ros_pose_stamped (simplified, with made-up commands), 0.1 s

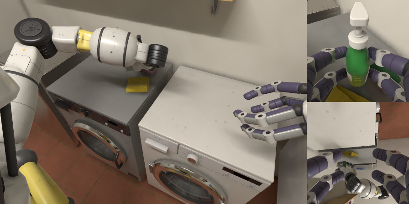R 711 -97 249, -6 77 -64, -100 -8 0, 70, tips 29 -48 235, 29 47 235, -29 47 235, -29 -48 235. L 812 577 113, 30 79 -53, 94 -35 0, 40, tips 29 32 234, 29 -33 234, -29 -36 234, -29 34 235. Camera 230 -129 704, 49 48 -73, 67 -74 -4
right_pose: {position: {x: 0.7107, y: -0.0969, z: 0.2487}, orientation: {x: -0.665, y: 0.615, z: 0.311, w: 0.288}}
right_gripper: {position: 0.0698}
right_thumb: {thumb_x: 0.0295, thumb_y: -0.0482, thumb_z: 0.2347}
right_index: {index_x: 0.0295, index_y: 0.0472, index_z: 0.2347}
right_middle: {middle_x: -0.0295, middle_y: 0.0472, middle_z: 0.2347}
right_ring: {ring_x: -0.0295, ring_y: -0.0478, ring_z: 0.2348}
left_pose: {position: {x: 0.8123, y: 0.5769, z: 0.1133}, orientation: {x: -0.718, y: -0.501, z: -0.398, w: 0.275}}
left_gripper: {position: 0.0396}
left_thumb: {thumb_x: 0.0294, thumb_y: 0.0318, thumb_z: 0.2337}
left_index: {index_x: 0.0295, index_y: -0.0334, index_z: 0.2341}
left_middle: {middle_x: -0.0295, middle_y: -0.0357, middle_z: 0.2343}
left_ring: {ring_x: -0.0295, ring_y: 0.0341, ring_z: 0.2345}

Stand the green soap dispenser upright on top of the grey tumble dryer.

right_pose: {position: {x: 0.7108, y: -0.0969, z: 0.2484}, orientation: {x: -0.665, y: 0.615, z: 0.311, w: 0.288}}
right_thumb: {thumb_x: 0.0295, thumb_y: -0.0481, thumb_z: 0.2348}
right_index: {index_x: 0.0295, index_y: 0.0476, index_z: 0.2348}
right_middle: {middle_x: -0.0295, middle_y: 0.0476, middle_z: 0.2348}
right_ring: {ring_x: -0.0295, ring_y: -0.0482, ring_z: 0.2349}
left_pose: {position: {x: 0.7939, y: 0.6293, z: 0.1124}, orientation: {x: -0.671, y: -0.560, z: -0.373, w: 0.312}}
left_gripper: {position: 0.0247}
left_thumb: {thumb_x: 0.0294, thumb_y: 0.0256, thumb_z: 0.2318}
left_index: {index_x: 0.0295, index_y: -0.0224, index_z: 0.2313}
left_middle: {middle_x: -0.0295, middle_y: -0.0248, middle_z: 0.2313}
left_ring: {ring_x: -0.0295, ring_y: 0.0220, ring_z: 0.2311}
